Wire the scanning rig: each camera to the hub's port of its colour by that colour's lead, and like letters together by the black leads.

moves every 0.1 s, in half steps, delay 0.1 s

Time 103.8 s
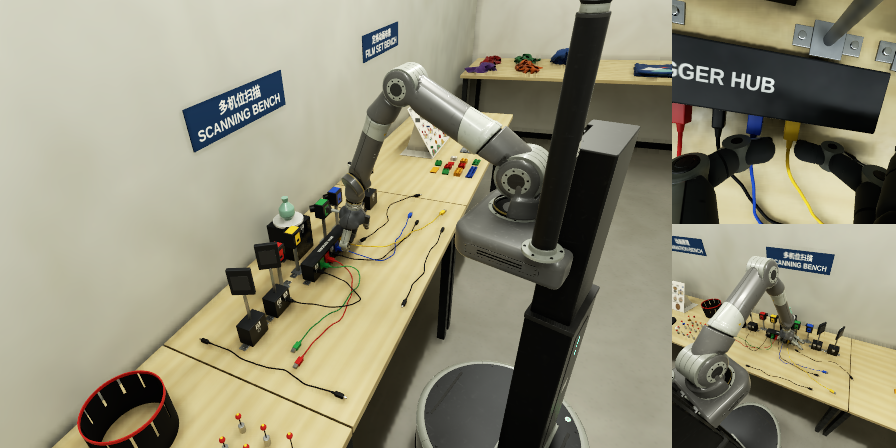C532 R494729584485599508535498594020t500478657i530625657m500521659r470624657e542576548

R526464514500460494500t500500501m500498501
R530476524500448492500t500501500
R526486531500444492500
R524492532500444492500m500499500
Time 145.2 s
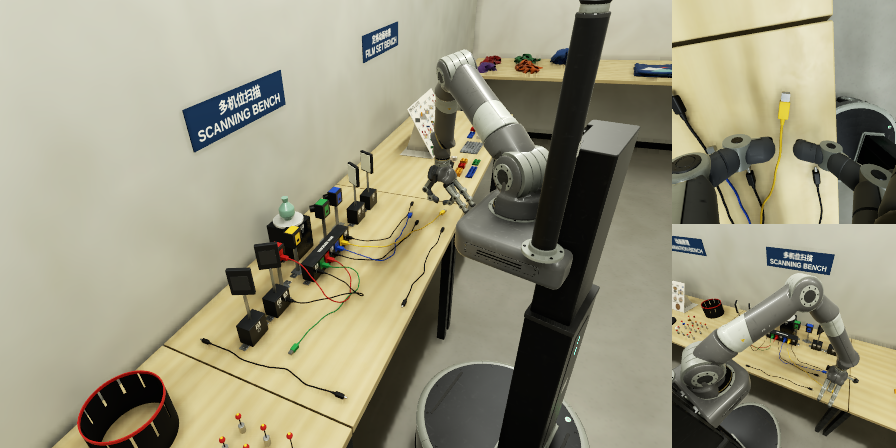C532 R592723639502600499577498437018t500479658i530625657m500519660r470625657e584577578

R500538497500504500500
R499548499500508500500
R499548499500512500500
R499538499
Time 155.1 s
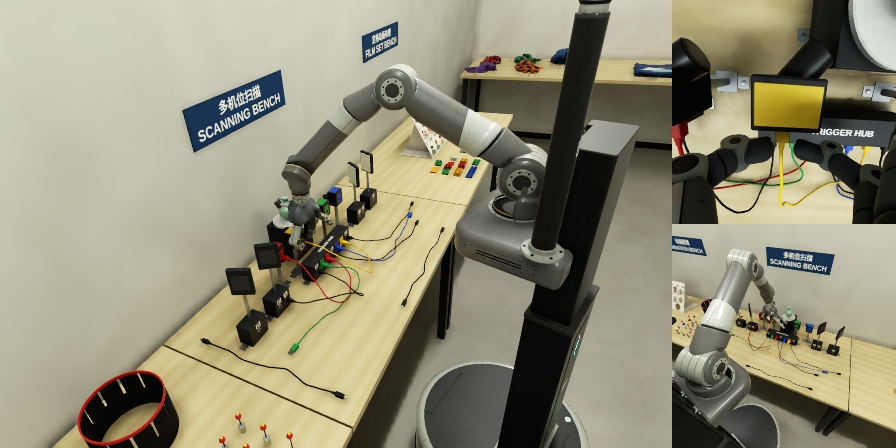C532 R459703553497600506544496590020t500477658i530621660m500520660r470624657e534572529

R535462508499490499500i500503497
R564476528500482497500i500503497
R583496545499476496500
R586508554497470494500i500503497
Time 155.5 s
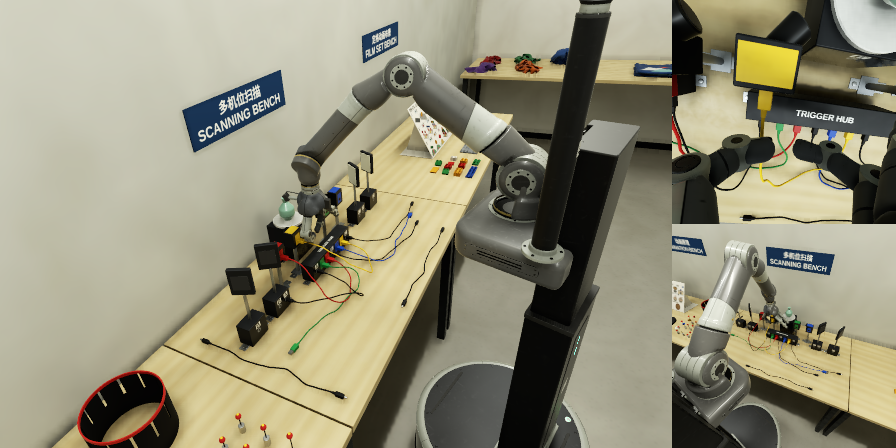C532 R469698557497600506534495594018t500478658i530620661m500519660r470624657e541565530

R581514558497468494500e543488552
R581518558497466494500i500503497
R581520558499464493500i500503497
R581522558500462494500i500503497
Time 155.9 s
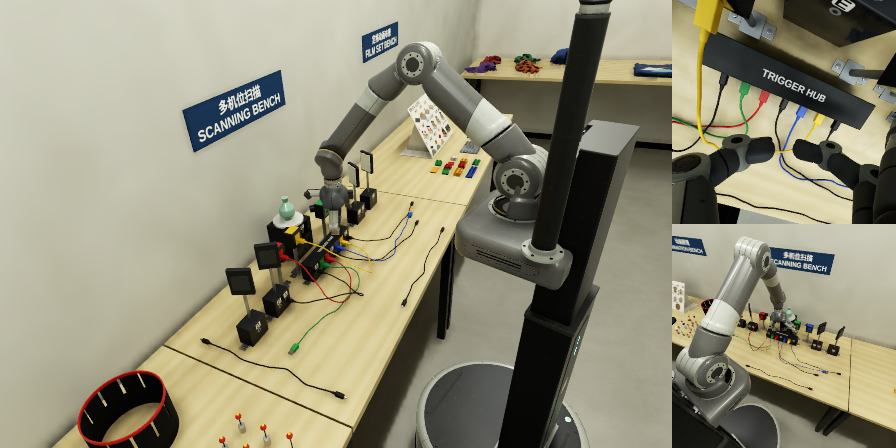C532 R488701570500600504508496600018t500478658i530619662m500519660r470624657e550561541

R580520559500462494500i500506494
R581520561502460493500
R581520558502460493500
R580520557502460493500
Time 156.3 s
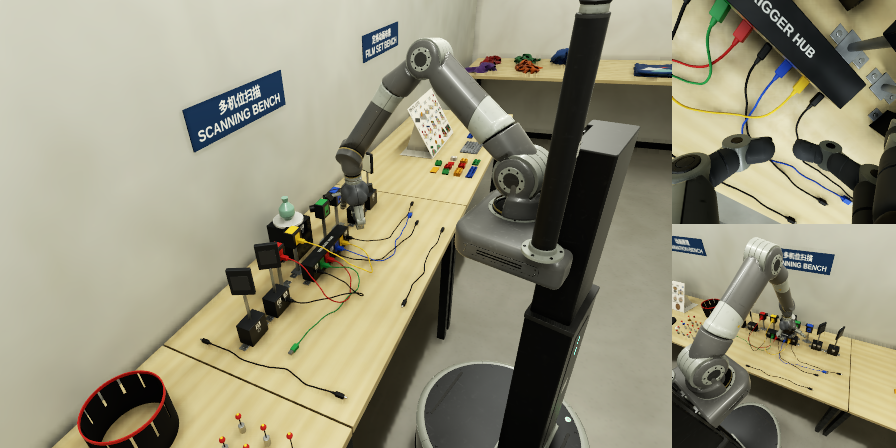C532 R506706584503600505477496597018t500478658i530618662m500519660r470624657e559561550

R581520558502458493500
R581520558502460493500e541504538
R581520558503460494500e541504535
R581520558504460496500e540504531
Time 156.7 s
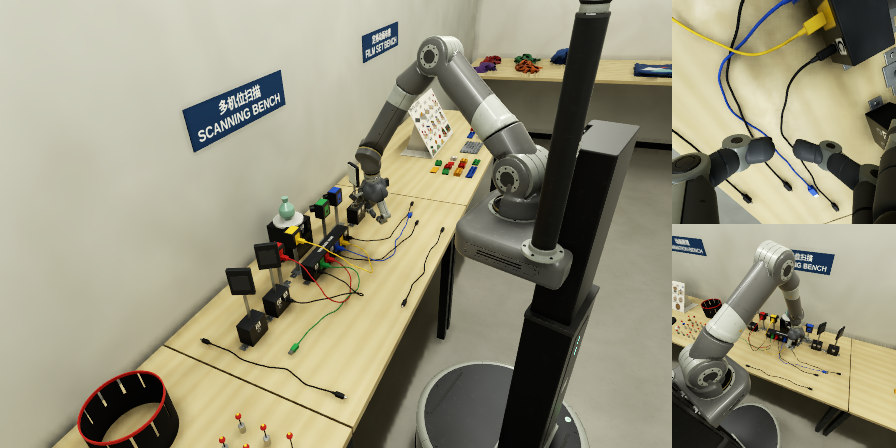C532 R524710597506600508447496585018t500478658i530619662m500519660r470624657e567561558

R580518559504462496500e540506528
R581518558504466496500e540508528
R581520558504468496500e540510528
R581522558504468496500e543512528
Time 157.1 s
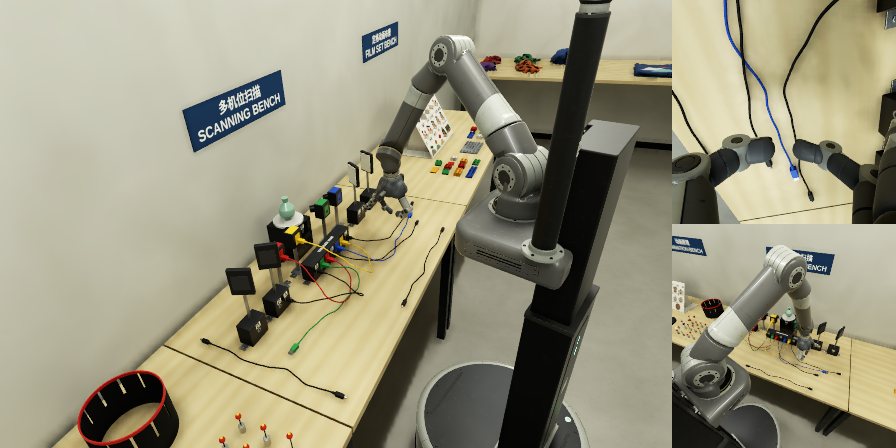C532 R543715610506599513425496566018t500478658i530619662m500519660r470624657e577563565

R577522554504472496500e543514528
R569522548504478499500
R554522540504484499500
R539522527501492499500
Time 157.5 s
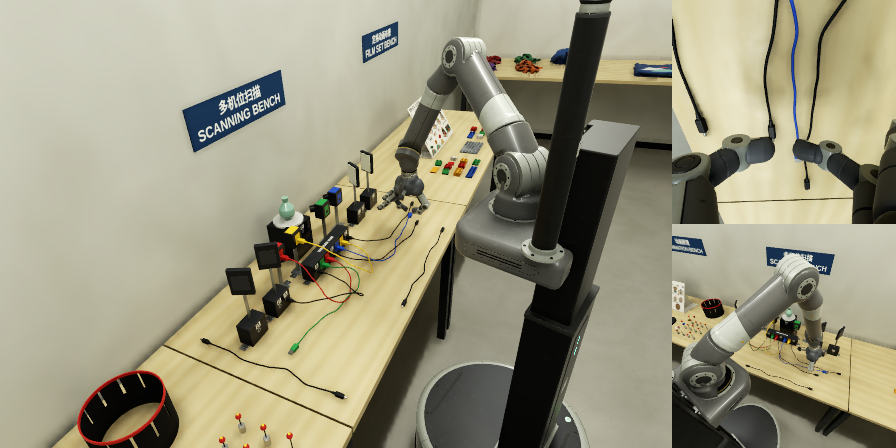C532 R559720622505599516413496549018t500478658i530619662m500519660r470624657e587566572

R522516518
R511508509
hold
hold
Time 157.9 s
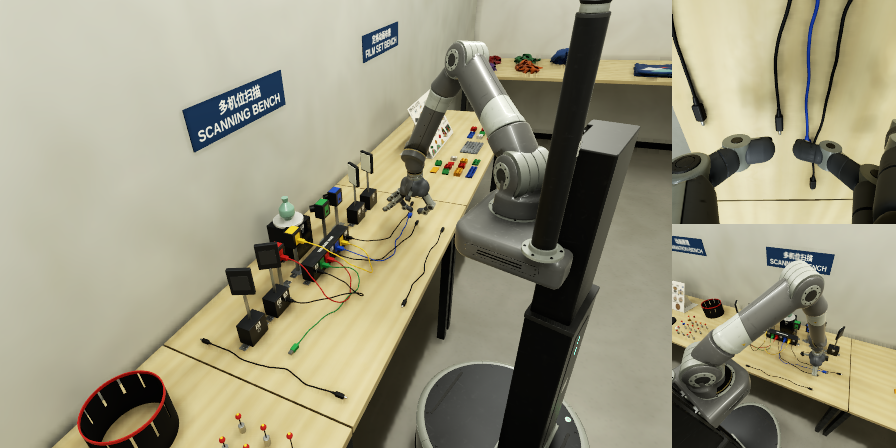C532 R563723625505599517412496547018t500478658i530619662m500519660r470624657e590569575

hold
hold
R499520493500496500500
R498540489500494500500
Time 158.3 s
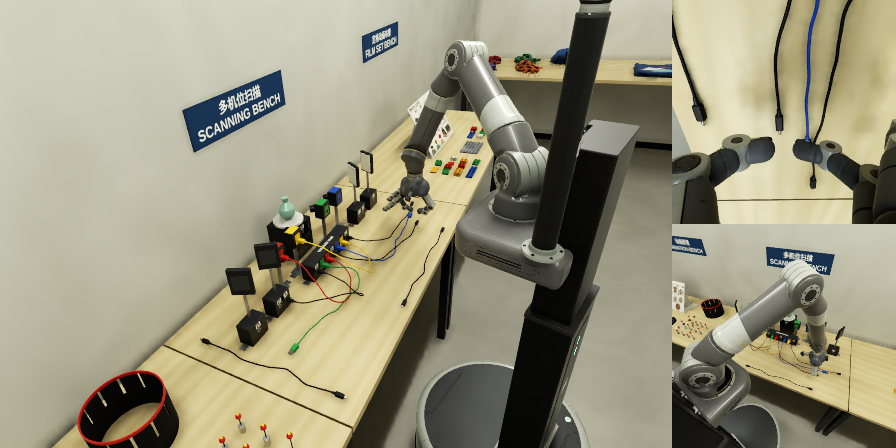C532 R563723625505598517412496547018t500478658i530619662m500519660r470624657e590569575

R496548487501492499500
R499546487501490499500
R499538490500492500500
R500528494
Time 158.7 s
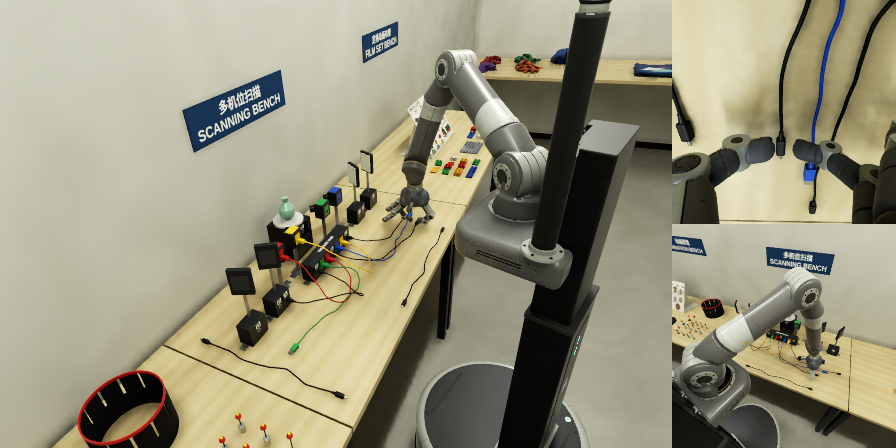C532 R563734622504598517409497541018t500478658i530619662m500519660r470624657e584575577

R501522499
R500518500t500504500m500496500
R497510500t500505500m500495500
Rm500495500
